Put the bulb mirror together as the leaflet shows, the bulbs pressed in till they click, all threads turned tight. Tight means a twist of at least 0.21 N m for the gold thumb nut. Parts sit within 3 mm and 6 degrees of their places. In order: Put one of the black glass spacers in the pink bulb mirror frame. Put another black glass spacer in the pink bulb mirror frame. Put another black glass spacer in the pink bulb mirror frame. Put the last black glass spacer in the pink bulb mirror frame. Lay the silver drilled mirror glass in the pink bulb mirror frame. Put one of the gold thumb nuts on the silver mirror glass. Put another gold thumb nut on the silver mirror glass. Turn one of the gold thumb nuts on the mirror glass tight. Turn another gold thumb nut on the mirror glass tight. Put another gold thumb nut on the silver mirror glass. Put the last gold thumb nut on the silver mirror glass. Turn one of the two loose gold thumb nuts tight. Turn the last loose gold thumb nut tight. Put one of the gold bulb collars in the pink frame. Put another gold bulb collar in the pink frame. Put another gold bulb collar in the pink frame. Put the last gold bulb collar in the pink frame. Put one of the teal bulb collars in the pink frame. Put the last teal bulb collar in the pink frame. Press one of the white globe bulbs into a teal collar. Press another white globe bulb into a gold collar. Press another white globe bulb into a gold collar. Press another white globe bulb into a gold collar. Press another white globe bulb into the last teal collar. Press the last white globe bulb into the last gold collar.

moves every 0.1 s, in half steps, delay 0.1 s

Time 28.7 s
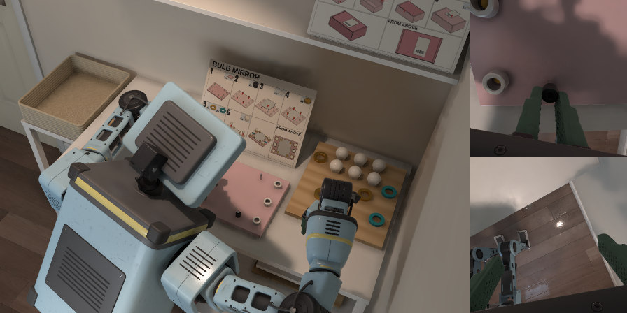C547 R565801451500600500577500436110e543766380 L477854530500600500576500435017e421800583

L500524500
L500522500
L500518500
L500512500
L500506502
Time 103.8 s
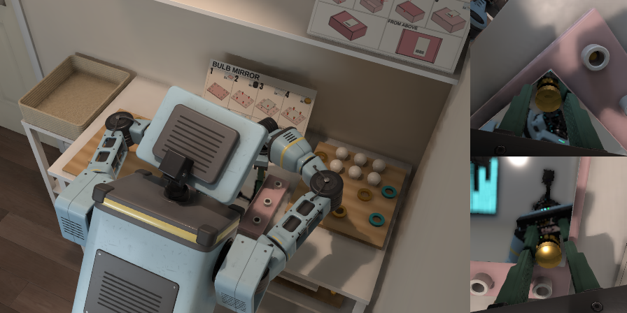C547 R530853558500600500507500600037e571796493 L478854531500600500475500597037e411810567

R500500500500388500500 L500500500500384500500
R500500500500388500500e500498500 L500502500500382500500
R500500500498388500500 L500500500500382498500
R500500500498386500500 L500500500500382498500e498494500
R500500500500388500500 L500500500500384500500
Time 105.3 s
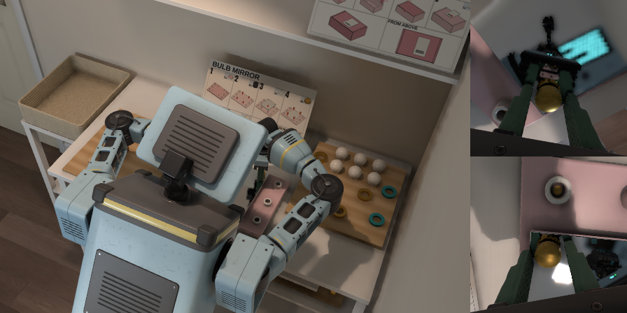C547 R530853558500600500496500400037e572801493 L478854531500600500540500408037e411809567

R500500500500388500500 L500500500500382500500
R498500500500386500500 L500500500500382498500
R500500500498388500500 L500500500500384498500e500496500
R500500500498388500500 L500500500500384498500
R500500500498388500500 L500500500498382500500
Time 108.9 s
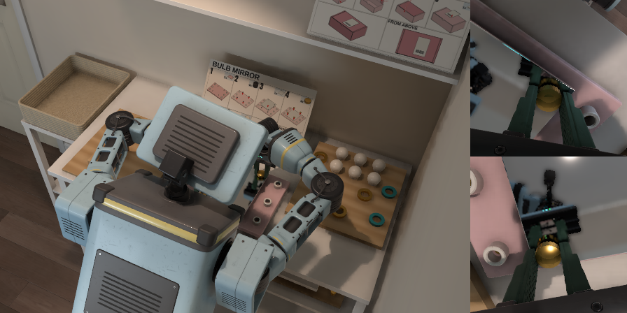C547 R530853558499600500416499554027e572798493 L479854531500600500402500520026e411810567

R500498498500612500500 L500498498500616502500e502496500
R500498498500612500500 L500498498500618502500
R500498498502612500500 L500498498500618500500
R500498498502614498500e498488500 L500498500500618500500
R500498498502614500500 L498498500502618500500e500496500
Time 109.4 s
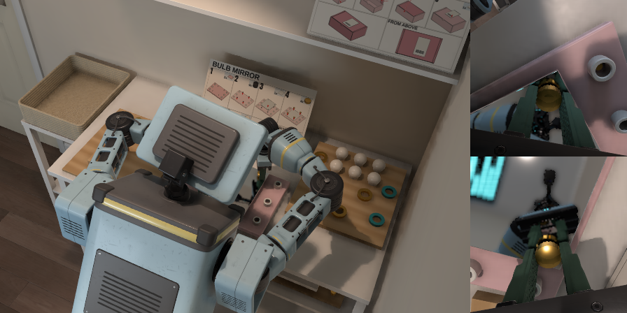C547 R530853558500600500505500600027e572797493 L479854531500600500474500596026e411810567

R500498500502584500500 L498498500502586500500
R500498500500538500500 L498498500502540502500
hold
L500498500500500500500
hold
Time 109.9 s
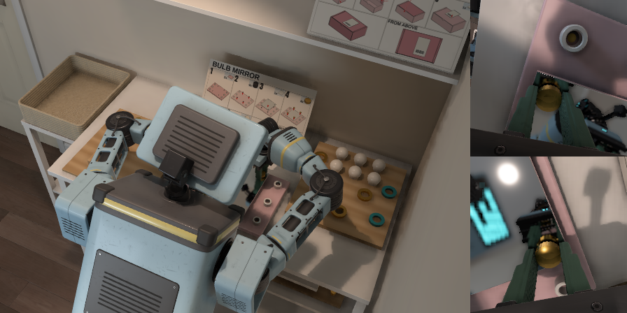C547 R530853558500600500561500579027e571795493 L479854531500600500535500594026e411810567

hold
hold
hold
R500496500 L498496500
hold
hold
R500496500500500500511 L500496500500500500511
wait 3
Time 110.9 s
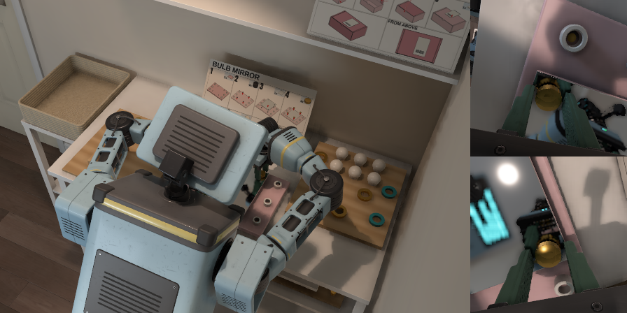C547 R530853558500600500561500580038e571795493 L479854531500600500535500594037e411810567

R500502500500488500500 L500500500500488500500
R500502500500448500500 L500500500500446500500
R500500498498410500500 L500500500500406500500
R500500498498392500500 L500502500500388500500e500496500
R498500500500388500500 L500500500500384500500
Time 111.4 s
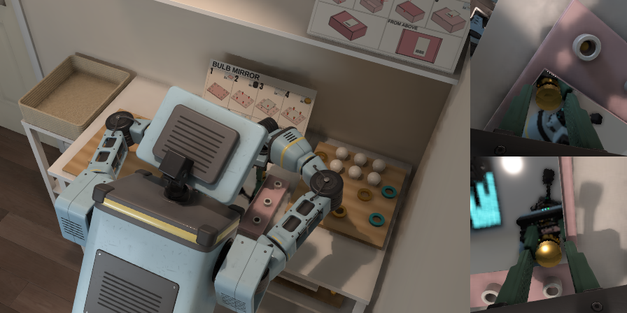C547 R530853558500600500528500596038e571796493 L479854531500600500498500600037e411810567

R500500500500386500500 L500500500500382500500
R500500500500388500500 L500500500500382498500e498498500
R500500500498388500500 L500500500500384498500
R500500500498388500500 L498500500500384500500
R500500500500388500500 L500500500498384500500e500496500
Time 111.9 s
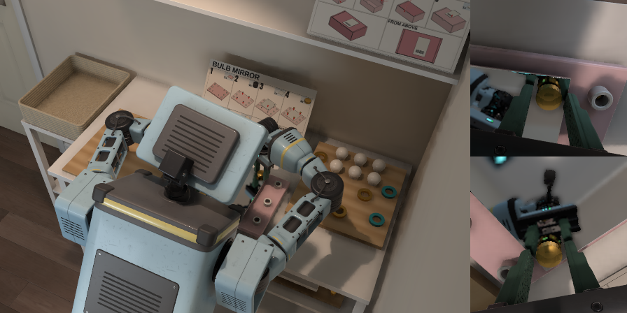C547 R530853557500600500431500572038e572798493 L479854531500600500410500544037e411809567

R500500500500388500500 L500500500500384498500
R500500500500388500500 L500500500500382500500
R500500500498388500500e500498500 L500500498498382500500e502498500
R500500500498388500500 L500500500500384500500
R500500500500386500500 L500500500500384500500
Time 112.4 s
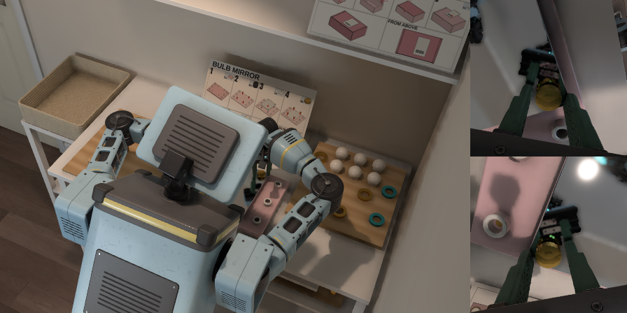C547 R530853557500600500403500476038e572799493 L478854531500600500420499440037e411809567

R500500500500388500500 L500500500500384498500e498496500
R500500500498388500500 L500500500500384498500
R498500500498388500500 L500500500500384498500
R500500500498388500500 L500500500500384500500e502496500
R500500500498388500500 L500500500498384500500
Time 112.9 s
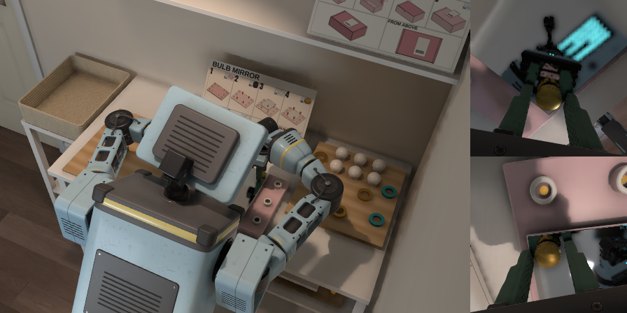C547 R530853558500600500473500404038e572800493 L478854531500600500516500401037e411809567

R500500500500388500500 L502500500498382498500
R500500500500388500500 L500500500500382498500e500496500
R500500500498388500500 L500500500500384500500
R500500500498388500500e500498500 L500498500500384500500
R500500502498388500500 L500500500500384500500
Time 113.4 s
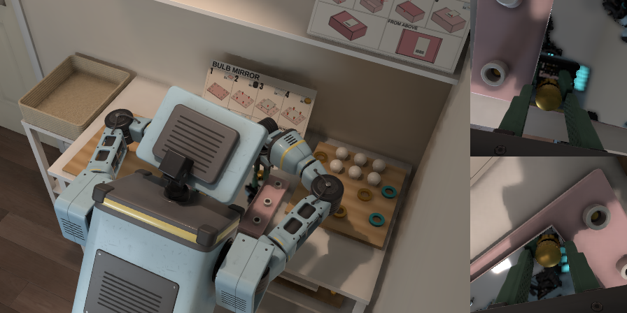C547 R530853557500600500571500429038e572801493 L478854531500600500595500469037e411808568

R500500500498388500500 L500500500500384498500e496494501
R500500500498398500500 L500500500500394498500
R500500500500440500500 L500500500500436500500
R500500500500480500500
hold
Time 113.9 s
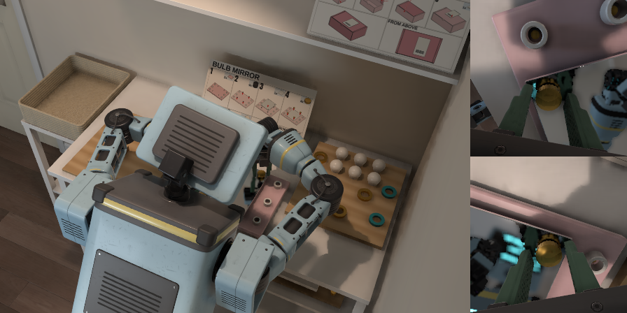C547 R530853558500600500599500510038e572801493 L479854531500600500582500558037e411807568

R500500500500500500500 L500500500500500500500
hold
R500500500500500500462 L500500500500500500462
hold
hold
hold
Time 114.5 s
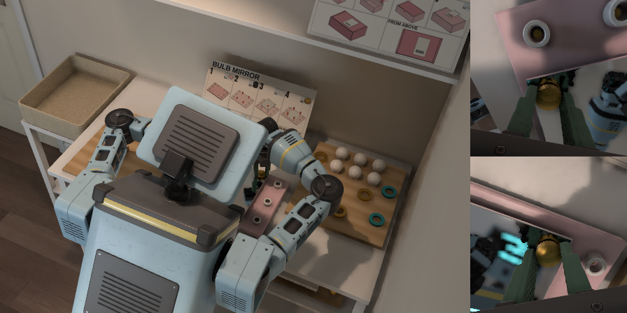C547 R530853558500600500599500512027e572801493 L479854531499600500581500559027e411807568

R500500500500512500500 L500500500500512500500
R500500500502552500500 L500500500500554500500
R500500500502592500500 L500500500500596500500
R500500500502610500500 L500500500500614500500e498500500
R500500500500612500500e500494500 L500500500500618500500
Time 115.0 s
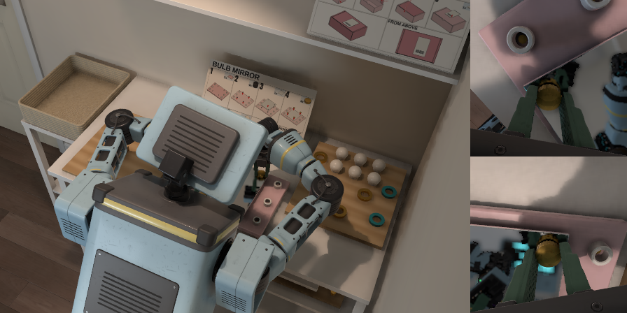C547 R530853558500600500597500475027e572802493 L479854531500600500597500524027e411808568

R500500500502612500500 L500500500500618502500
R500500500502614500500 L500500500500618502500
R500500500502614500500 L500502500500618502500e500498500
R500500500502612500500 L500502500502618500500
R500502500502612500500 L500502500502618500500
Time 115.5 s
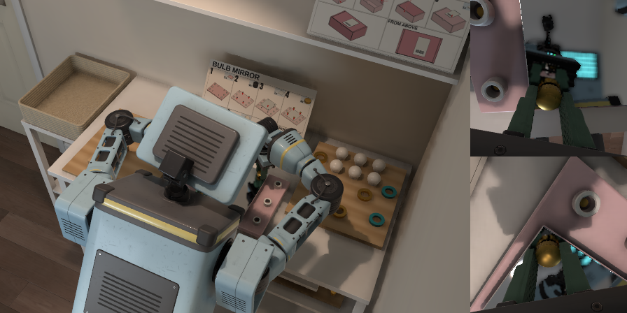C547 R530853558500600500525500403026e572801493 L478854531500600499565500424027e411808568

R500502500502614500500e502496498 L500502500502618502500
R500502500502614500500 L500502500502618502500
R500502500502614500500 L500502500502618502500
R500502500502612500500 L502502500502618502500e504498499
R500502498502612500500 L502502500502618500500
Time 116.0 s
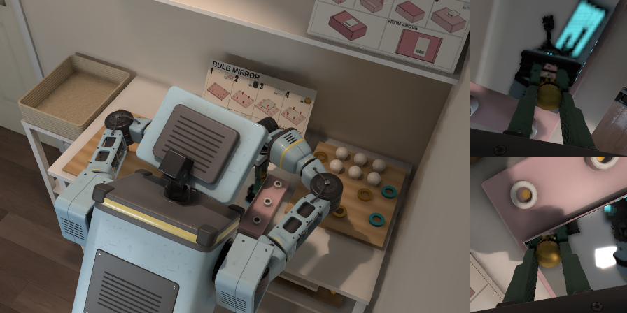C547 R530853558500600499428499431026e571800494 L478854531500600499461499408027e411809568

R500502498502614498500e502492498 L502502500500620500500
R500502498502612498500 L500502500500618500500
R500502498502614498500 L500502498500618500500e498498500
R500502500502614500500 L500502498500620500500
R500502500500614500500 L500502498500620500500
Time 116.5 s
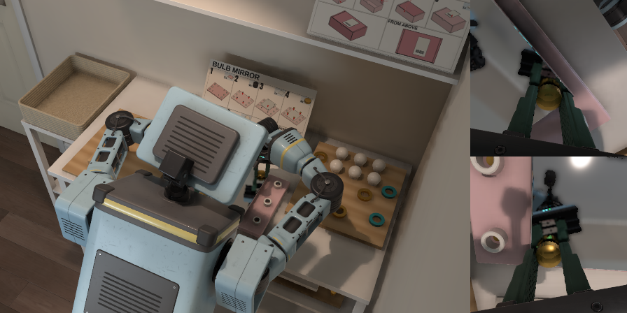C547 R530853558500600500404500528027e572798493 L478854531500600500400500493027e411809568

R500502500500616500500 L500502500500620500500
R500502500500618500500e498490500 L500502500502622500500
R500502500502606500500 L500502500502612500500
R502502500500564500500 L500502500500568500500
hold
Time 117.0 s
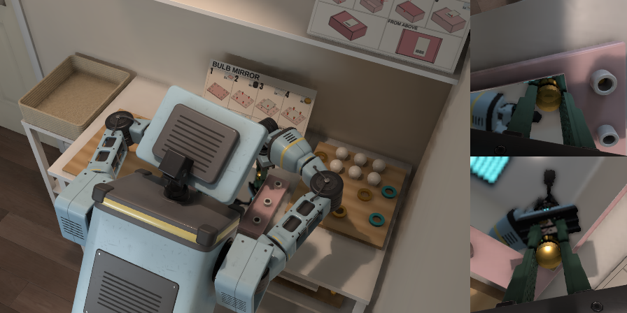C547 R530853558500600500474500597028e571797493 L478854531500600500447500585027e411810567

hold
R502500500500502498516 L500502500500502500516
hold
R500500500
hold
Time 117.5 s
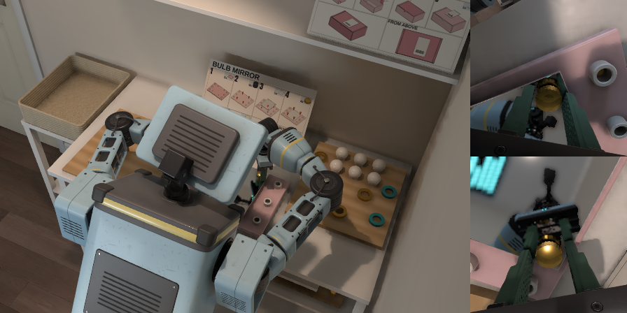C547 R530853558500600500485500599043e571797493 L478855531500600500455500589041e411810567

hold
R500496500 L498486502
R500490500 L497464505
R500482500 L488450523500496500500
R502476500 L472448548500486500500
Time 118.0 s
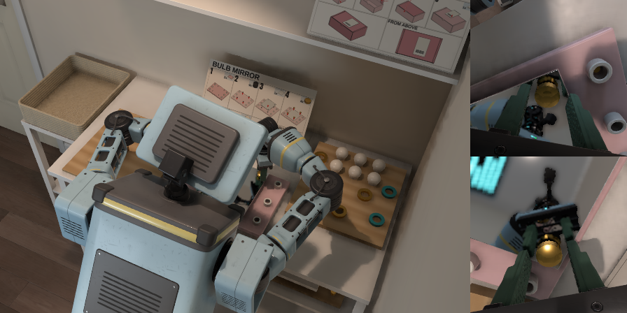C547 R530852558500600500485500599043e571796493 L478851531500600500455500589043e411808567

R504472499500480500500 L457462575500480500500e430478505
R508470499500450500500 L446486591500478500500e416488499
R509470496498422500500 L441502600500476502500
R511468496498404500500 L441506602500476502500
R515476495498398500500 L441508600500476500500
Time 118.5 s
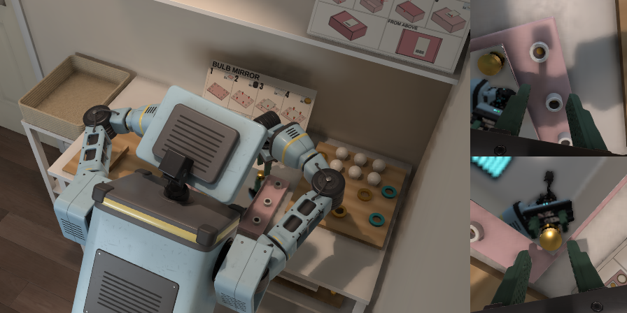C547 R532845557500600500452500588043e572793492 L467844552500600500440500580043e392804568

R520474496498394500500 L441506602502476500500
R521476494498394500500 L441506602502476502500
R521476492498394500500 L441506602502476502500
R523478492498394500500 L441506600500476500500e461496489
R525482493498394500500e510494488 L441508600500478500500
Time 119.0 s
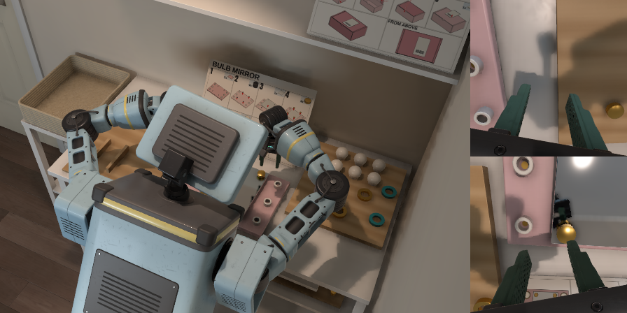C547 R537838555500600500400500509043e574792490 L451845579500600500424500565043e377806564

R527484493498394500500 L444508594502478500500
R527482493500394500500 L452512582502480500500
R527484491498394500500 L463520564502484502500
R527482491498394500500 L477526541502490502500
R527484491498394500500 L489522520
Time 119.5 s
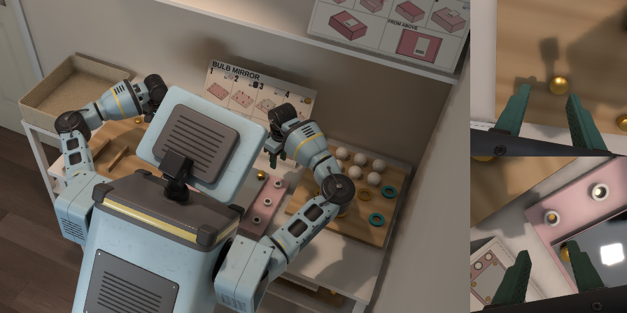C547 R544833553501600500439500421043e577792486 L437849603500600500413500549043e372806563

R527484491498394500500 L496510509500498500500
R527484493498394500500 L500502502
R527484493498394500500e508492486
R525486491498400500500
R523484492498412500500e507484484
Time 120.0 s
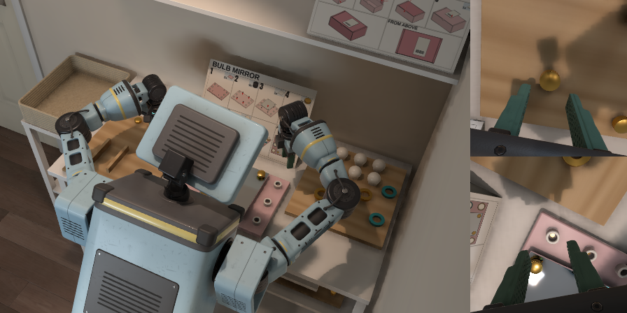C547 R551829551501600500533500406043e580792483 L436852605499600500412500547043e372807563

R517490495498430500500e505480485
R514490497500444500500
R510494498500464500500
hold
hold
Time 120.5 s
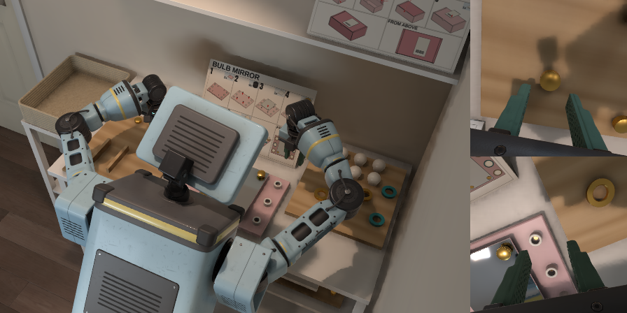C547 R556826550500600500581500442043e582789480 L436852605499600500412499547043e372808563

hold
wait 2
R498502500 L500502500
hold
hold
L500504500
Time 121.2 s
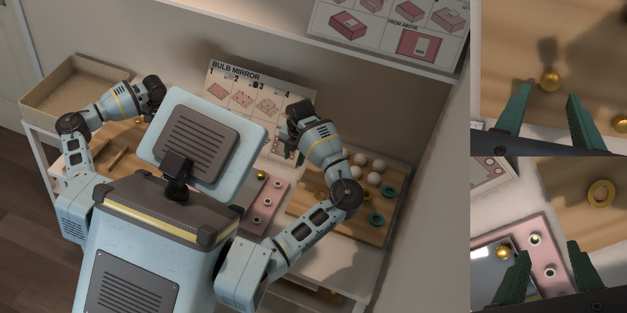C547 R555826550500600500581500442043e582789480 L436852605499600500412499547043e372808563

L497522496
L495540495500498498500
L493548497
L496544499
L500526498
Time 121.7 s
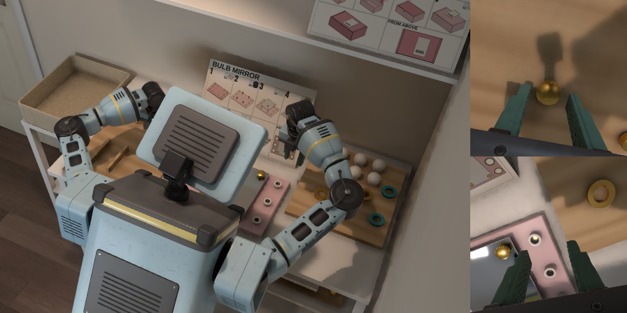C547 R555826550500600500581500442043e582789480 L435860605500600500411500546043e370811562

hold
L500500500
hold
L500500500500500500460
L500500500500500500460
L500500500500500500463
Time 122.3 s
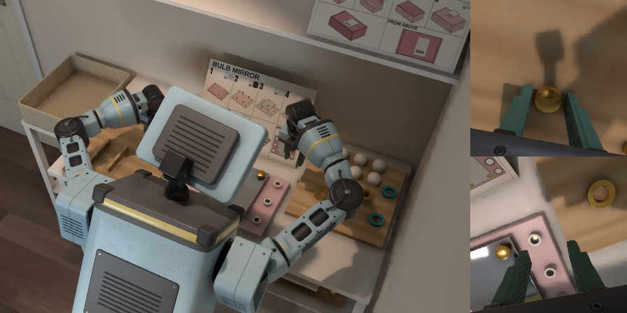C547 R555826550500600500581500442043e582789480 L435862604500600500411500546030e370813562

hold
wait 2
L500496500
L500476500e502486502
L505452495e500472502
L520436476
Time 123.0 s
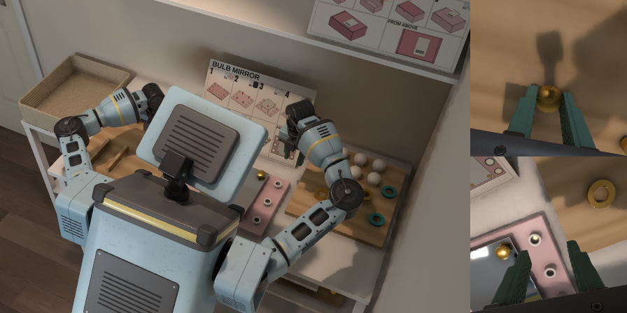C547 R555826550500600500581500442043e582789480 L435859604500600500411500546027e370811562

L536434455
L557452433
L572478416
L578494406
L580498404e547498514
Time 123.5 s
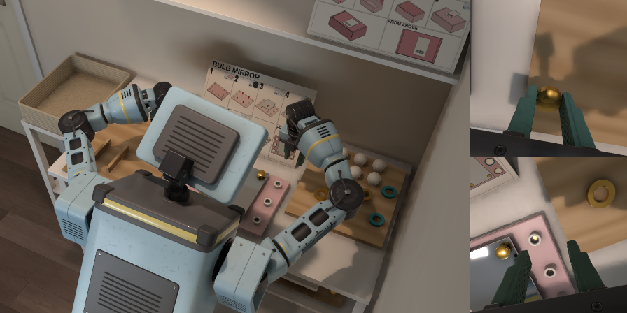C547 R555826550500600500581500442043e582789480 L449847588500600500411500546027e375806564

L580498404e557494514
L580498406e568496514
L578500406e577500512
L580498404e585498509
L580496404e588496504
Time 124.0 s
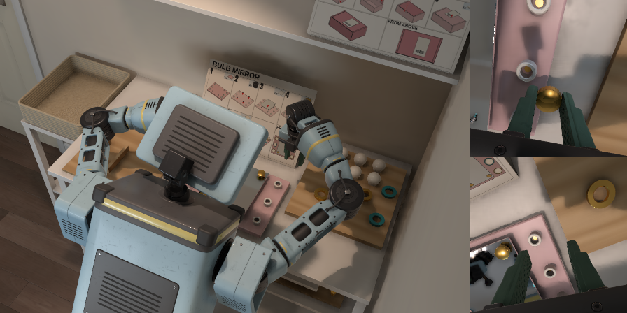C547 R555826550500600500581500442043e582789480 L470847562500600500411499546027e392806568

L580498404e593496499
L580498406e598494492
L578498406e605492483
L578498404e604492477
L578500406
